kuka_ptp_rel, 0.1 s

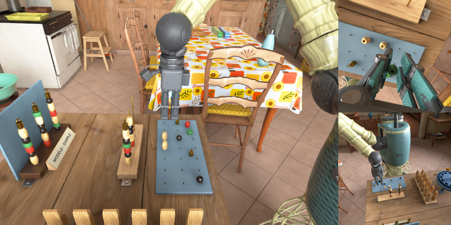R joints 161 40 18 129 -54 -56 49, 549 -273 83, 1 0 -100, -7 -100 0, 19. Torso joints 466. Camera 613 266 427, -10 -84 -54, -100 9 4

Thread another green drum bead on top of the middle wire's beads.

PTP_REL {A1 -0.70, A2 -0.83, A3 1.84, A4 -2.39, A5 1.69, A6 -1.65, A7 -0.80}
GRIP(13.1)
SET_torso({t1 1.9})
